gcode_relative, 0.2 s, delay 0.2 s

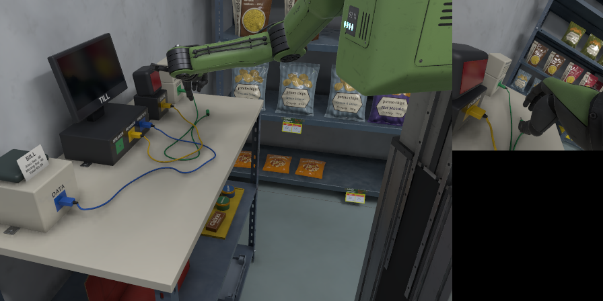R 314 -645 96, -5 -35 -94, -46 -82 33, 30, tips 15 24 124, 23 70 125, 6 70 126, -10 40 66. Base. Camera 410 525 539, -15 -86 -49, -99 17 0

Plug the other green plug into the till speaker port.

G91 G1 X0.0 Y0.0 Z0.0 A0.0 B0.0 C0.0 S47.8
M100 (thumb) 0.0 -20.4 1.8
M100 (index) -4.0 23.1 2.0
M100 (middle) -1.0 -21.3 -21.3
